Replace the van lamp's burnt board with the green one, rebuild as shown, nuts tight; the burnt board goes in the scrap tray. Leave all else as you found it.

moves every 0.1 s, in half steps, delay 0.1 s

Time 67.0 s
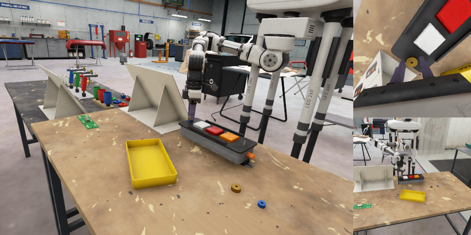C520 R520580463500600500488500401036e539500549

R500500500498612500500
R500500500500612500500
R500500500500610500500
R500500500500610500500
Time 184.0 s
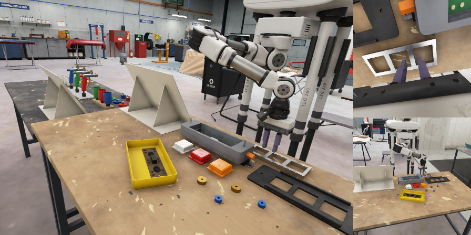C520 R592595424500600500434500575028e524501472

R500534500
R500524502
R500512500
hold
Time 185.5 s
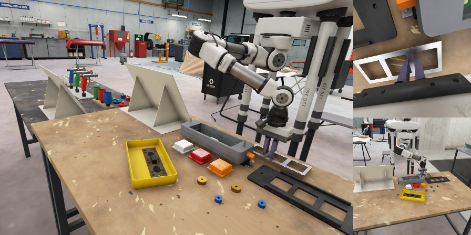C520 R592598424500600500434500575013e524503471

R498418502
R486406507
R467406514
R443424523
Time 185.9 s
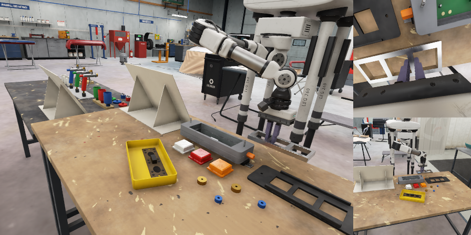C520 R589579425500600500434500575013e524491481

R420452532
R404478537
R398492538
R398498540
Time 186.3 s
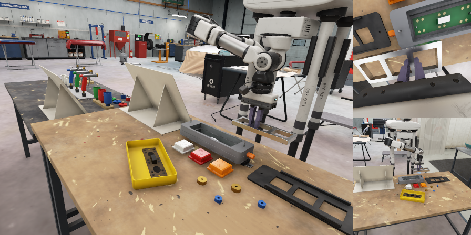C520 R570572432500600500434500575013e523487505

R398500540
R398500540
R398502540
R406514537
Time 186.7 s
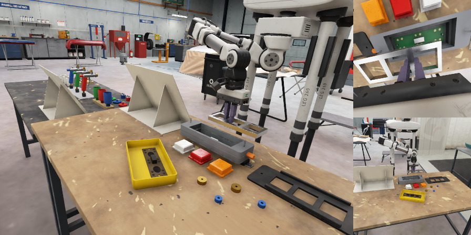C520 R548573441500600500434500575013e526489525

R422536530
R445548519
R472546509
R492532504
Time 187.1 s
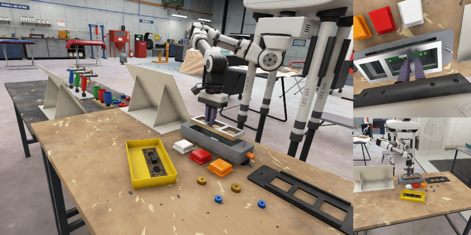C520 R536581445501600500434500575013e527494531

R500514500
hold
hold
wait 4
R500500498494500502500
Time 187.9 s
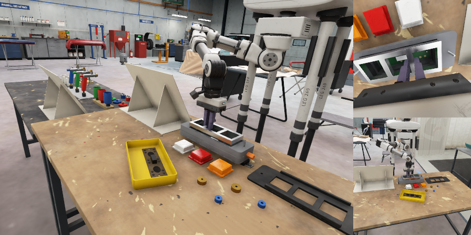C520 R536583445500600500434500575013e526495531

R500498494482500509500
R502500494480500509500
R502506498
R498508500
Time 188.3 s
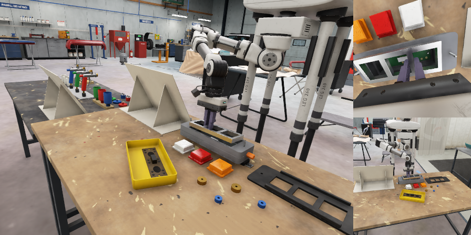C520 R536583445495599490433504575013e528496536

R494504504
R496502506
R498502504502500502500
R498502502504500504500
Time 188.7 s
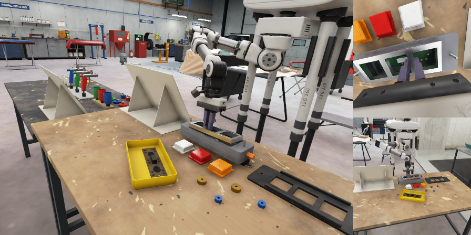C520 R536584445495599490433505575013e528496536

R498502500504500506500
R500502502
R504502504502500502500
R506502506504500500500
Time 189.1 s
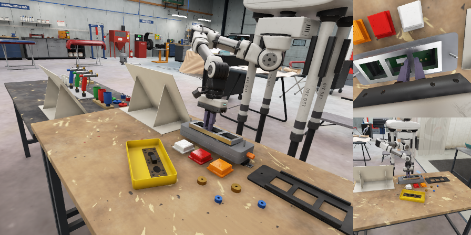C520 R536585445493599492433501575013e528495534

R506502504506500496500
R504502502506500494500
R502504502508500492500
R502504500508500492500
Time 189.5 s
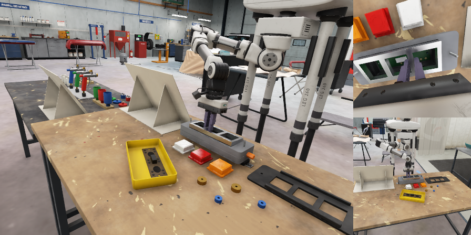C520 R536585445495600495433500575013e527495532

R502506500508500492500
R500508500
R500510500502500496500
R500510498
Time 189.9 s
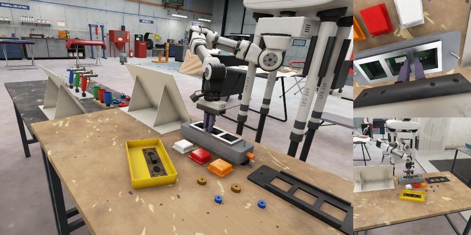C520 R536587445500600499433500575013e526497530

R500510498
R500510500
R500510500
R500510500
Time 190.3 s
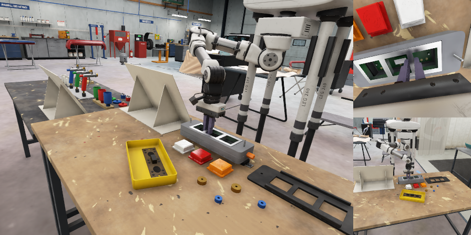C520 R536589445501600500433501575013e525498530

R500508500
R500506500
R500504500
hold
